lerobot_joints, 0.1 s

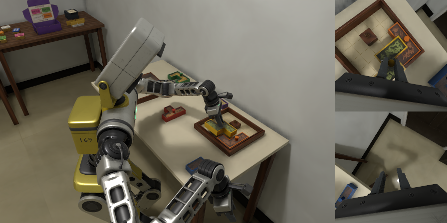R joints 61 75 -53 124 -112 88 56, 430 -329 148, 40 -8 -91, -20 -98 0, 33. L joints 47 38 -40 109 -130 95 26, 506 181 94, 40 -14 -91, -33 -94 0, 18. Torso joints 341. Base. Camera 208 -778 917, 3 79 -61, 100 -4 -1
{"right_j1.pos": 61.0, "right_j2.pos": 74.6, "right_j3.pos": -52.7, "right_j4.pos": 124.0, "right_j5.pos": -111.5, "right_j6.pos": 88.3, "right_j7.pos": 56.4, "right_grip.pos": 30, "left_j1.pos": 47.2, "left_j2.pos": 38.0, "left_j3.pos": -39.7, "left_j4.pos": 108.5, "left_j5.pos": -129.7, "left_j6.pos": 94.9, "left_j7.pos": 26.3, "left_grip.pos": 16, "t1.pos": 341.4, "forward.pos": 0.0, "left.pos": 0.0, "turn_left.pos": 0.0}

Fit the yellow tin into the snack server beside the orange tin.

{"right_j1.pos": 61.0, "right_j2.pos": 74.7, "right_j3.pos": -52.7, "right_j4.pos": 124.1, "right_j5.pos": -111.5, "right_j6.pos": 88.3, "right_j7.pos": 56.4, "right_grip.pos": 30, "left_j1.pos": 46.9, "left_j2.pos": 38.1, "left_j3.pos": -39.9, "left_j4.pos": 108.6, "left_j5.pos": -129.8, "left_j6.pos": 94.6, "left_j7.pos": 26.3, "left_grip.pos": 0, "t1.pos": 341.5, "forward.pos": -0.1, "left.pos": 0.0, "turn_left.pos": 0.0}
